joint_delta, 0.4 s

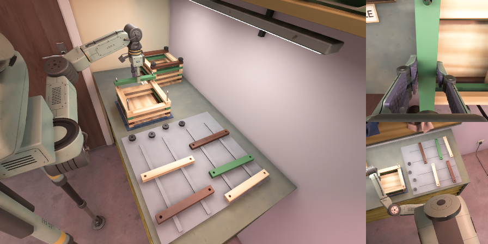R joints -88 108 78 76 -105 -106 9, 606 426 152, 0 0 -100, -1 -100 0, 29. Torso joints 618. Base. Camera 357 -448 674, 41 59 -69, 87 -49 10

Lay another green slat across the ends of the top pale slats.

R492479509523513518491491 B500500500
